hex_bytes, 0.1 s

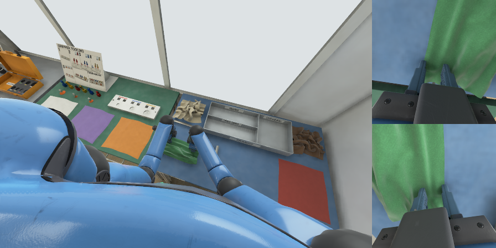R 53 881 341, 0 100 -1, 32 1 95, 32. L -104 881 408, 1 100 0, -32 0 -95, 32. Base. Camera 896, 0 86 51, 100 0 0

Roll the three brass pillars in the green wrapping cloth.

800801810800800800AA0800800800800800800A7C800800800
